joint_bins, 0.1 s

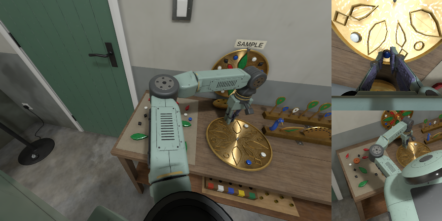R joints -36 101 91 90 79 88 94, 773 -97 811, 1 0 -100, -53 85 -1, 16. Torso joints 573. Base. Camera 230 34 1306, 65 29 -70, 41 -91 0

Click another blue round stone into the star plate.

128 127 129 128 129 127 128 17 128 128 128 128
